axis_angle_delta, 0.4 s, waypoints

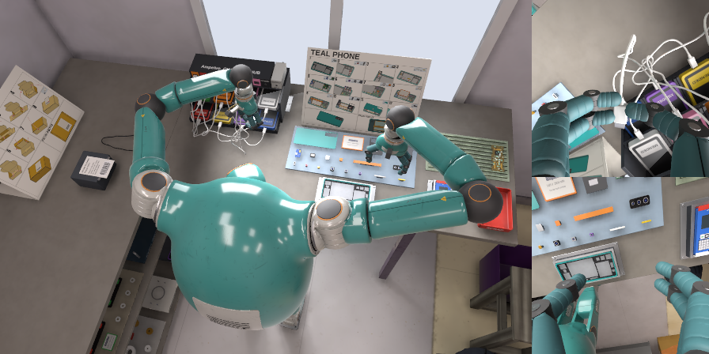R 329 -371 194, -1 0 -100, -19 -98 0, 85, tips 0 -51 146, 12 50 147, -12 50 147. L 444 104 153, -4 2 -100, 62 78 -1, 7, tips 0 14 128, 12 -7 131, -12 -13 131. Base. Camera -357 -240 1348, 44 18 -88, 21 -97 -9

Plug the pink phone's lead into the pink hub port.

right position: 0.0 0.0 0.0; rotation: 0.62 -0.75 -0.23 0.1; gripper: 8.4; thumb: 0.0 0.0 -0.1; index: 0.0 0.0 0.0; middle: 0.0 0.0 0.0
left position: -6.2 -4.6 -3.2; rotation: 0.00 0.01 -1.00 34.8; gripper: 0.0; thumb: 0.0 -1.1 -0.6; index: 0.0 1.0 -0.6; middle: 0.0 1.0 -0.5
base: 0.0 0.0 0.0
